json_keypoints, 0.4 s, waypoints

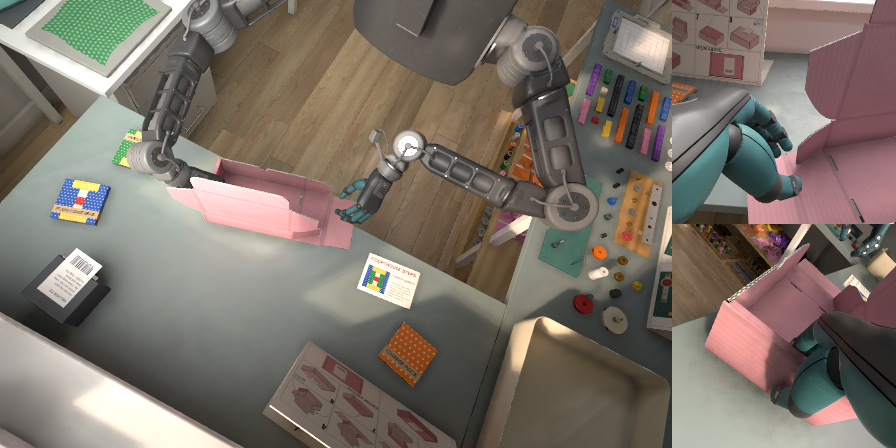R 568 -234 805, 2 0 -100, -45 89 -1, 4, tips 16 38 123, 22 57 123, 5 56 123, -12 55 120. L 424 70 893, 25 -52 -82, -91 -42 -1, 30, tips 15 -25 124, 21 -69 126, 4 -70 126, -12 -70 122. Base. Camera 831 167 1814, -36 -8 -93, -53 84 13
{"right": {"points": [565.1, -233.4, 925.0, 573.1, -244.4, 805.2, 562.4, -223.3, 804.8], "thumb": [15.5, 37.9, 123.2], "index": [22.0, 56.9, 123.2], "middle": [4.8, 56.4, 122.5], "ring": [-11.8, 55.4, 120.0]}, "left": {"points": [394.2, 132.1, 990.6, 401.4, 59.1, 892.4, 446.5, 79.9, 892.8], "thumb": [14.9, -24.7, 124.4], "index": [21.0, -69.0, 125.6], "middle": [4.1, -69.8, 125.6], "ring": [-12.1, -70.4, 121.8]}, "base": [0.0, 0.0, 0.000]}

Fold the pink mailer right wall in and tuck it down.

{"right": {"points": [564.6, -233.7, 924.8, 573.0, -245.3, 805.0, 561.3, -223.2, 804.7], "thumb": [15.5, 36.1, 123.3], "index": [22.0, 58.8, 123.2], "middle": [4.7, 58.4, 122.9], "ring": [-11.8, 57.5, 120.1]}, "left": {"points": [456.8, 147.0, 943.7, 463.9, 74.0, 845.5, 509.3, 95.0, 845.8], "thumb": [14.6, -24.2, 124.9], "index": [21.0, -69.2, 125.7]}, "base": [0.1, 0.0, 0.000]}
